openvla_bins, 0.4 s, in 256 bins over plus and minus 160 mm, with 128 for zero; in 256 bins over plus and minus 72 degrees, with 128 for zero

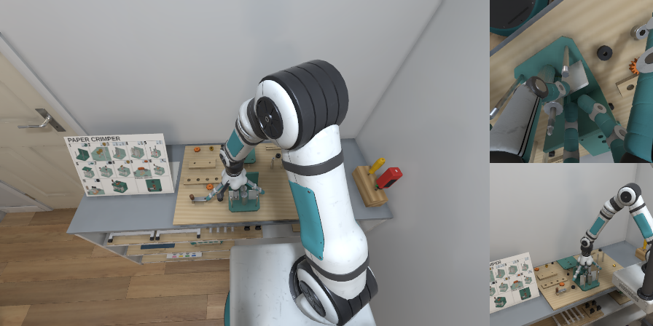R -43 111 879, -1 56 83, -13 -83 55, 17, tips 0 -17 147, 112 -36 130, 10 13 147, -10 13 147, -113 -37 129. Base. Camera 905, 0 -59 -81

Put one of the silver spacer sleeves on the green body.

159 77 110 127 117 111 29 128 128 128 128 128 127 128 128 128 128 128 128 128 128 128 128 128 128
